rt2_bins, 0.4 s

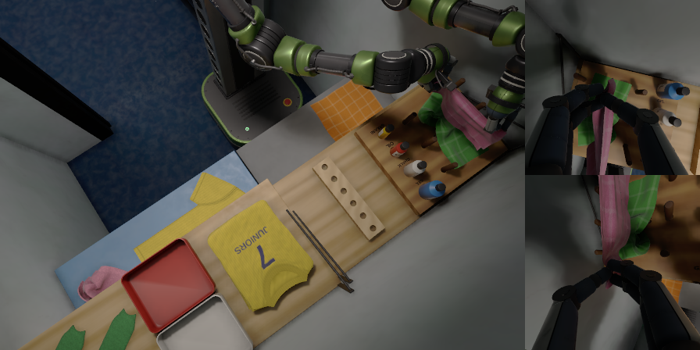R 620 207 521, 30 52 -80, 11 -85 -51, 0, tips 0 -10 144, 12 2 146, -12 2 145. L 800 234 522, 44 9 -89, 15 -99 -2, 0, tips 0 -8 140, 12 -21 146, -12 -18 145. Base. Camera 700 -405 1376, -16 10 -98, 57 82 0

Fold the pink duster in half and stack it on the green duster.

0 144 138 126 134 134 118 255 128 128 128 128 128 128 128 128 128 144 118 125 139 126 99 255 128 128 128 128 128 128 128 128 128 128 128 128
